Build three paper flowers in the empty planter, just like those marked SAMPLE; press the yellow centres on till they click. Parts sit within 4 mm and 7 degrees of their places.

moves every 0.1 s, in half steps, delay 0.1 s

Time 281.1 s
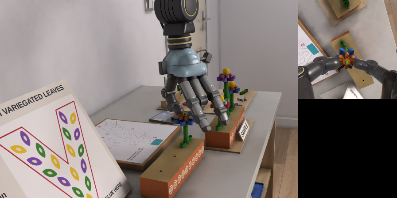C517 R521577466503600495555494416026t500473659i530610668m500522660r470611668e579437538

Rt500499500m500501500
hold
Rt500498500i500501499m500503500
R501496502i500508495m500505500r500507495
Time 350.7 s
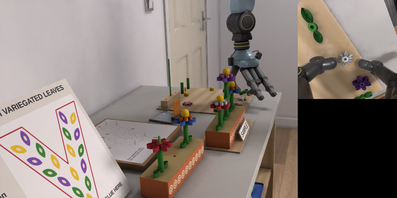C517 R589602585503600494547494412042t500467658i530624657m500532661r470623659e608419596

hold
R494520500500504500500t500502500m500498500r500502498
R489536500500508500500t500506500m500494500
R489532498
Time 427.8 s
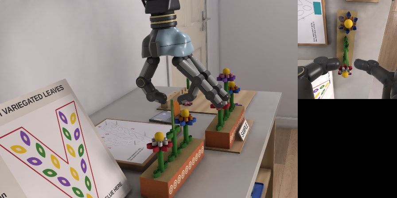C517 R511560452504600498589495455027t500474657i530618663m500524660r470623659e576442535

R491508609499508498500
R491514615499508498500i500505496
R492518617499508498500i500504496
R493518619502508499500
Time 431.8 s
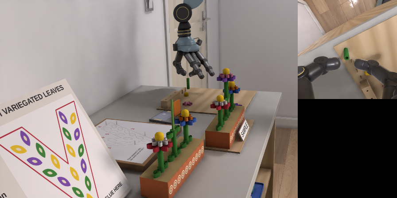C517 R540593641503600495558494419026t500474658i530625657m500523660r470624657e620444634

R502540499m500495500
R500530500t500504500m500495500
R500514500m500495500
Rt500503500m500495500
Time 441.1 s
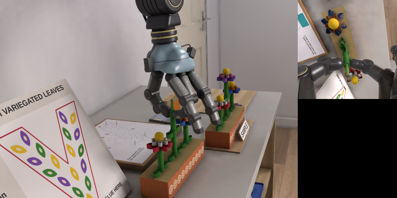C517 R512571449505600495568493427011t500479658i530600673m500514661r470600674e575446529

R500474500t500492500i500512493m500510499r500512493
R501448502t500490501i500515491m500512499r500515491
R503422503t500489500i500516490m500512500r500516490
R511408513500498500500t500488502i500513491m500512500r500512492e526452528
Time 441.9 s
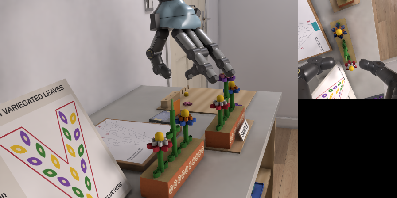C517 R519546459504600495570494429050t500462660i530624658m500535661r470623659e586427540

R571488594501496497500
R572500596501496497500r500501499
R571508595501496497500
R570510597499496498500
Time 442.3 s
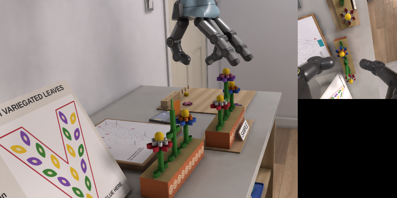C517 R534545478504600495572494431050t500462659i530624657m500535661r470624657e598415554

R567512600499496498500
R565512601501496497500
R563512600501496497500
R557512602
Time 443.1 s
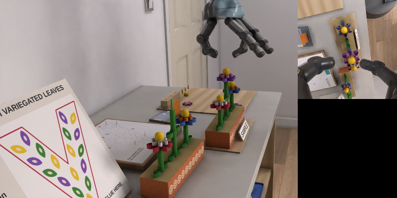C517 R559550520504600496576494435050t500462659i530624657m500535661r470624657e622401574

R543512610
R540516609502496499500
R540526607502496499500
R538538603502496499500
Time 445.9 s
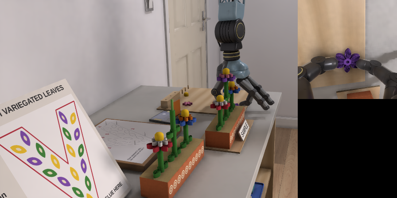C517 R575606563505600496583494444037t500468658i530624658m500528661r470624657e596427589

Ri500492506r500493506
Ri500492506r500492506
R500490500i500492506m500494498r500492506
R500472500i500492505r500492506
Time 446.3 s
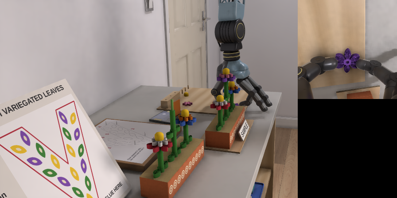C517 R575606563505600497583494444037t500468658i530614665m500528660r470616664e597426589

R500444500i500492505r500492505
R501416502500498500500i500492505r500492505
R498396501r500492505
R499386496500498500500i500495503
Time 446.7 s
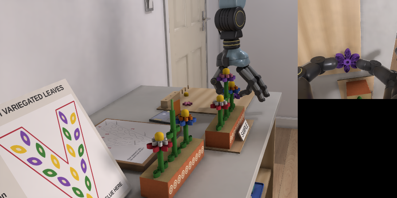C517 R575590563504600497583495445037t500468658i530605670m500528660r470606670e611416594

R493384488i500495503r500495503
R487386477499498498500r500496503
R477394464
R467404448497498499500
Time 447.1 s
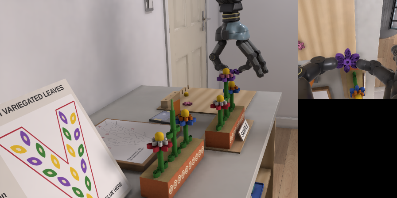C517 R572567559504600498584495446037t500468658i530601673m500528660r470602673e628404593

R457416433
R450430421499498498500
R444448410499496498500
R441464403
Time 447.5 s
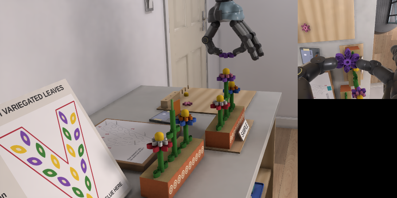C517 R563552544505600498585495448037t500468658i530600673m500528660r470601674e629400586

R438474402
R438478402500498500500
R439478399
R439480399498498501500
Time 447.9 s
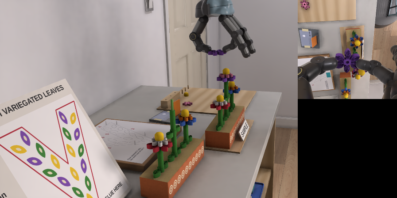C517 R550547524505600498586494449037t500468658i530600673m500528660r470601674e618405579

R440480401498498501500
R439482404
R440480401499498503500
R440480401499496503500
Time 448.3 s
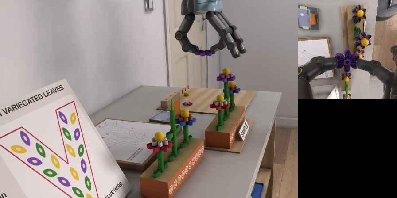C517 R537543503505600497586494450037t500468658i530600673m500528660r470600674e606411570

R440480401
R438482402500498500500
R439480399501498502500
R440480401
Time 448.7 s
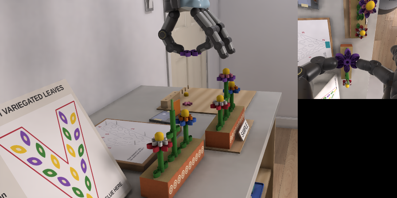C517 R524539483506600497587494452037t500468658i530600673m500528660r470600674e594419558

R440484401499498503500
R438492402
R440508401499496503500
R443526404
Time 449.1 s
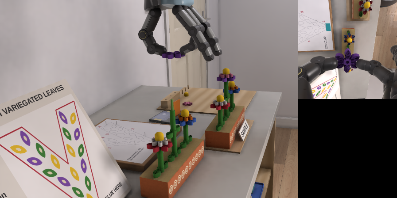C517 R512537462506600497588494453037t500468658i530600673m500528660r470600674e584430543

R451550418501498502500
R461574440
R477580464499498503500
R490566485
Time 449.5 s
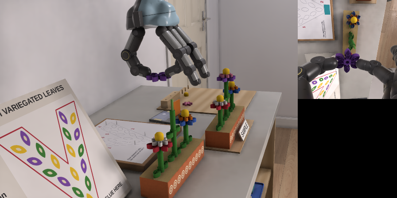C517 R504550449506600498589494454037t500468658i530600673m500528660r470600674e575445530

R499540496499498503500
R501518502
hold
hold
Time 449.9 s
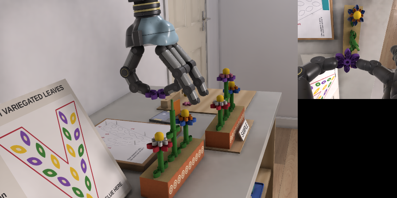C517 R503556448505600498589494455037t500468658i530600673m500528660r470600674e574447529

hold
R519502503e504492516
R537506507
R540506508
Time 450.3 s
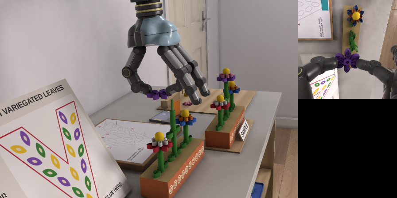C517 R507556449505600498589495455037t500468658i530600673m500528660r470600674e575446531

R532504505
R520506501
R511506502
hold
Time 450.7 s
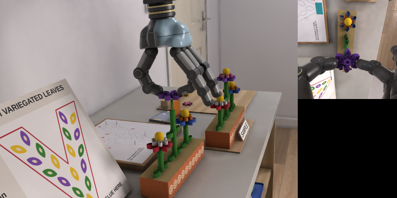C517 R511557449505600498589495455037t500468658i530600673m500528660r470600674e576443533

hold
R500500500
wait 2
R501500502
R501504502
R500506500
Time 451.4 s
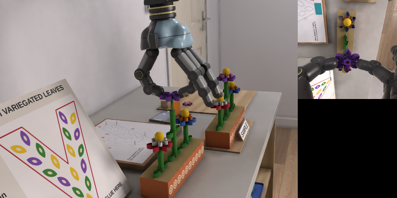C517 R511558449505600498589494455037t500468658i530600673m500528660r470600674e576443533

R500510500
R500510500
R501512502
R500510500
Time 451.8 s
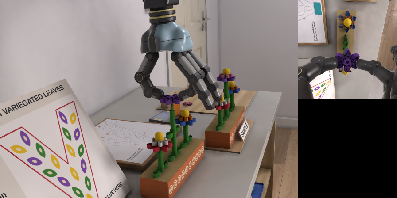C517 R511560449505600498589494455037t500468658i530600673m500528660r470600674e575444533

R500510500
R500510500
R501510502
R500510500
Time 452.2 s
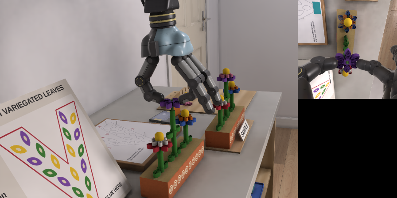C517 R511563449505600498589494455037t500468658i530600673m500528660r470600674e575445532

R498510501
R500512500
R500510500
R500506500
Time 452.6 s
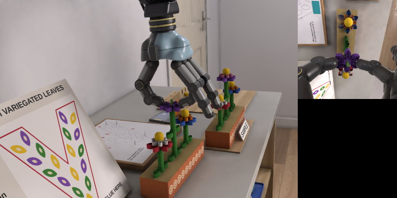C517 R511565449505600498589494455037t500468658i530600673m500528660r470600674e574447532

R500502500
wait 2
Rt500503499m500495498r500500499
R500502500t500501500m500498500r500500499
Rt500499500m500501500r500501500
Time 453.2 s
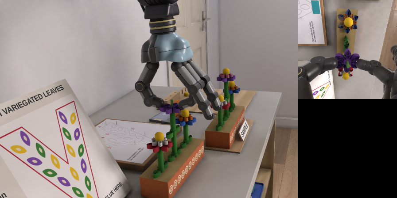C517 R511565449505600498589494455037t500468658i530600673m500528660r470600674e574447532

Rr500501500
Rt500498500m500502500
R501496502500502500500t500498500
R501480504500508500500i500509495m500503500r500508495
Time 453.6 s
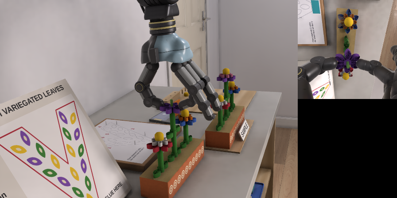C517 R511566449505600498589494455039t500467658i530600673m500529660r470601674e574447532

R500462511500516500500i500515491r500515490
R500448539500526500500i500518488r500516489
R501446568500534500500i500515489r500515489
R501458596500538500500i500510492r500511492
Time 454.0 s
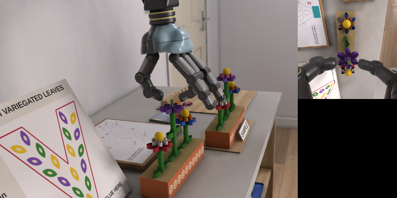C517 R511558454504600497582495443042t500466658i530616664m500532660r470615665e578439537

R502472609500538500500i500506495r500507494
R501486618499538498500i500503497
R500494620499538498500r500502499
R502500620499538498500i500501499
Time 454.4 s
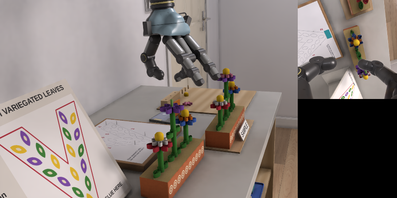C517 R511553477503600495563494423043t500466658i530623658m500532660r470623658e585428550

R503500617502538499500
R505502618502538499500
R509500617500538500500
R512502620500538500500
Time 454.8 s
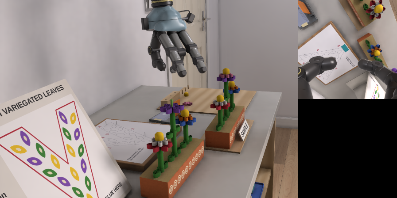C517 R512553501502600495540494408043t500466658i530624657m500532660r470625657e592421561

R516502618501538497500
R517502616501538497500
R519502615500538500500e536478548
R524502615500538500500
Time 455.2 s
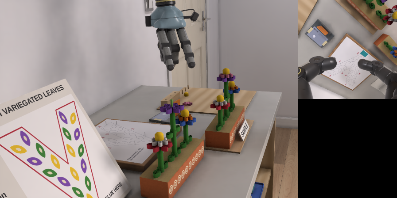C517 R515554525501600494513494401043t500466658i530624657m500532660r470625657e600416571

R528502616500538500500
R532502614502538499500
R533504612502538499500
R535510611499538498500
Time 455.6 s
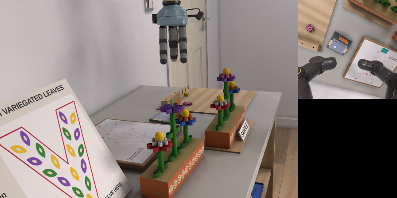C517 R522554549499600494486494401043t500466658i530624657m500532660r470625657e609411579

R534522609499536498500
R532540603502536499500
R528558594502538499500
R524580577502538499500
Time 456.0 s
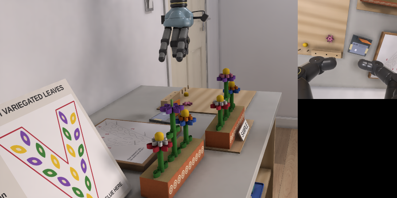C517 R528560570498600494460494409043t500466658i530624657m500532660r470625657e612411585

R519596559500538500500
R514608535500538500500
R507612519503538501500
R503612507503538501500
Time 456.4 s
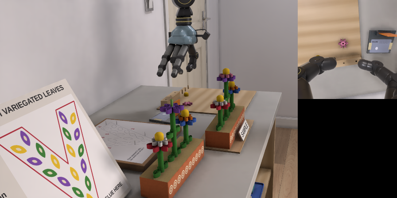C517 R532580582497600494436494423043t500466658i530624657m500532660r470625657e602421588

R500606500503536501500
R502584499503536501500
R501558497503534501500
R501528497501522502500
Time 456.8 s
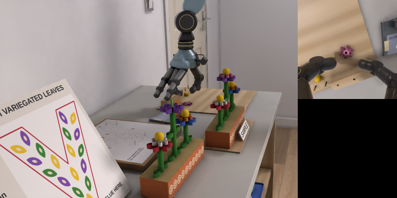C517 R532600583496600497418495443043t500466658i530624657m500532660r470624657e591431584

hold
hold
R499498498500500500500
hold
